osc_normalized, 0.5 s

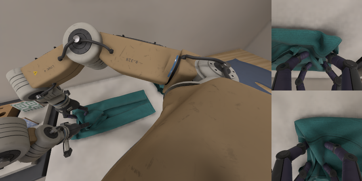R 458 -63 17, 3 -6 -100, -56 -83 3, 31, tips 0 -22 146, 0 26 146. L 402 -26 17, 38 -30 -87, 56 83 -4, 32, tips 0 22 146, 0 -26 146. Base. Head -54 49. Camera 72 -63 498, 38 -53 -76, -81 -58 0

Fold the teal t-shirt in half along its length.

[-0.023, -0.032, 0.000, 0.000, 0.000, 0.000, 0.75, 0.000, 0.046, 0.000, 0.000, -0.029, -0.001, -0.018, -0.031, 0.000, 0.000, 0.000, 0.000, 0.78, 0.000, -0.055, 0.001, 0.000, 0.039, -0.001, 0.000, 0.000, 0.000, 0.000, 0.000]
